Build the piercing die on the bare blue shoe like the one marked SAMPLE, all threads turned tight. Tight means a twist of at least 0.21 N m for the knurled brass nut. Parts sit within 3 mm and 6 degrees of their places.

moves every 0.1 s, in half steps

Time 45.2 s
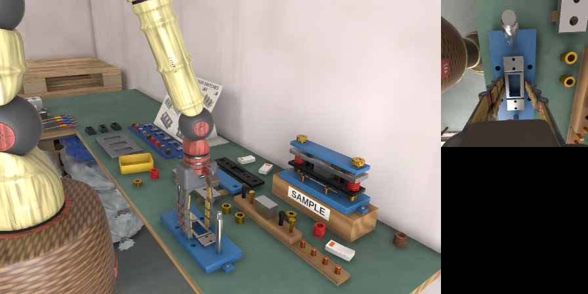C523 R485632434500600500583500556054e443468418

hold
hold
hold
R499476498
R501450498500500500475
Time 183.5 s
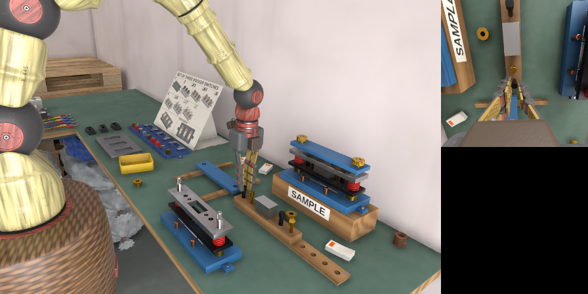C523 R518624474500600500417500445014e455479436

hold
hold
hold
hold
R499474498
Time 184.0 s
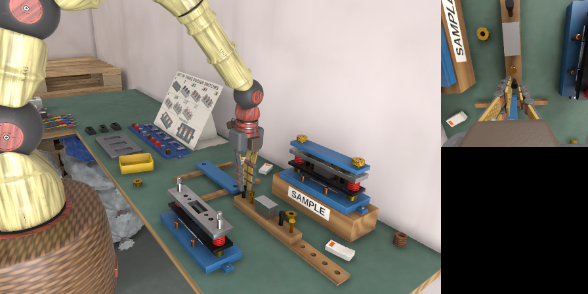C523 R518624474500600500417500445014e455479436

R497450497
R497416497
R491400492
R477394484
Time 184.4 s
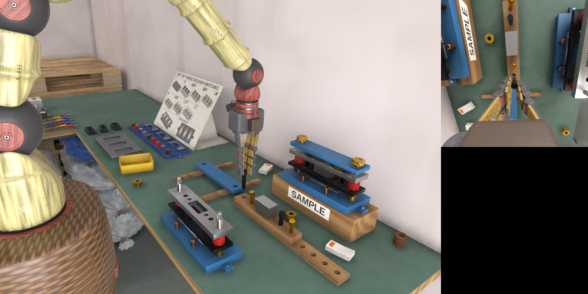C523 R517608473501600500417500445014e448472432

R456406469
R430430454
R412454440
R402472435
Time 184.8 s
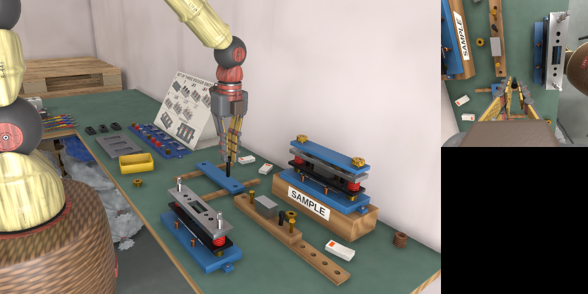C523 R502596464501600500417501445014e433461423

R402476435
R401482433
R404490434
R414506442
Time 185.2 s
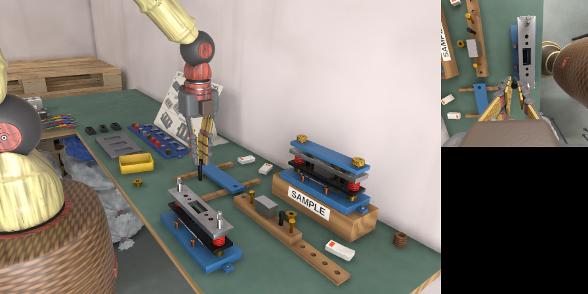C523 R483593451501600500417501445014e416455412

R430520454
R458530471
R483530486
R497518497
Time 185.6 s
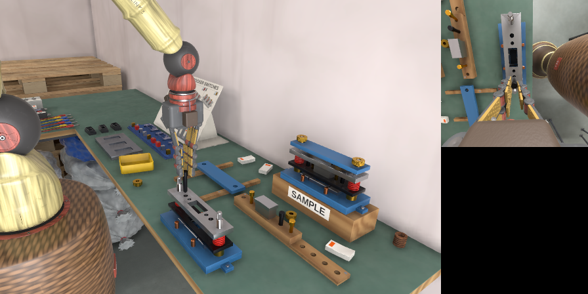C523 R476599446500600500417500445014e412455410

hold
R497496497
hold
hold
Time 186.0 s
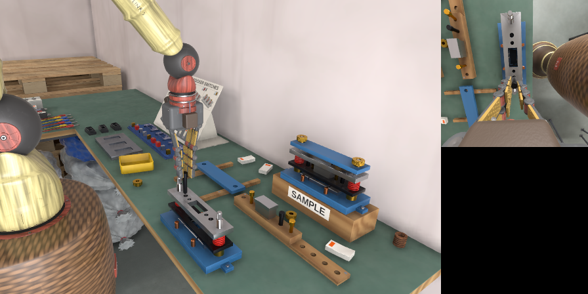C523 R476599446500600500417500445014e412455410

hold
hold
hold
hold
hold
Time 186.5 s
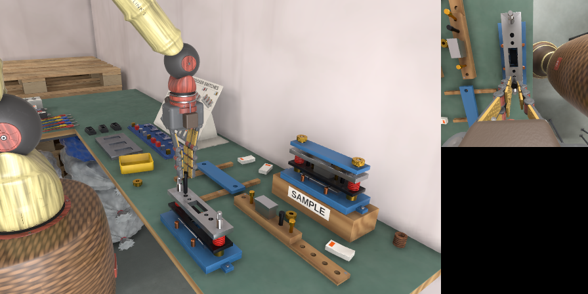C523 R476599446500600500417500445014e412455410

hold
R499500498
R499504498502500499500
R499508498
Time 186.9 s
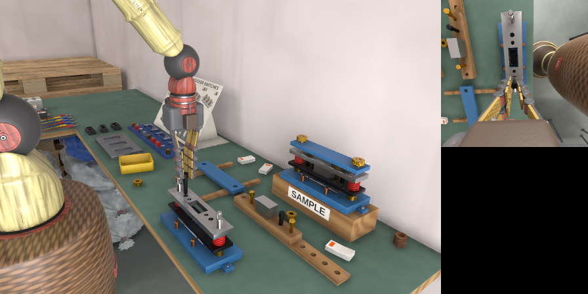C523 R476600447500600500417500444014e413455410

R499510496
R497512497
R497510497
hold
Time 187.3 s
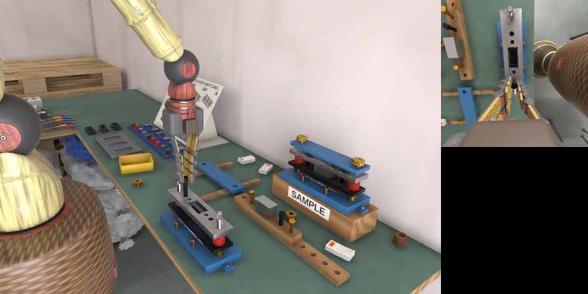C523 R476603446500600500417500445014e414456411

hold
hold
R499502498
R499508498
R499518498
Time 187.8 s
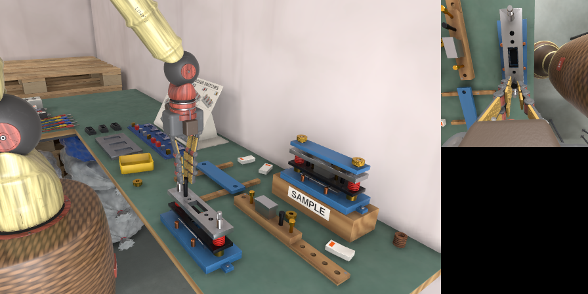C523 R476604446500600500417500445014e415456412

R499526498
R499538496
R499542496
R499534498
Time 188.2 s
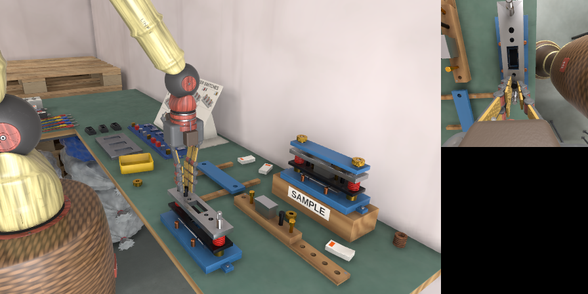C523 R476612446500600500417500445014e420459415

R499522498
hold
hold
R499500498500500500510
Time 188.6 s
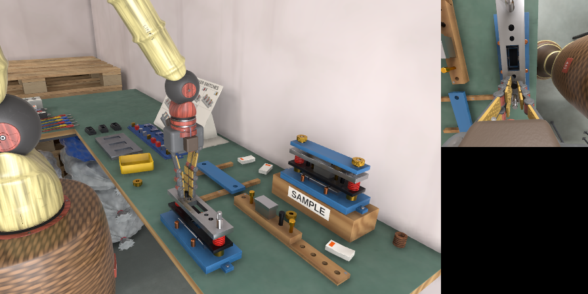C523 R476614446500600500417500445014e422460416

R499498498
hold
hold
hold
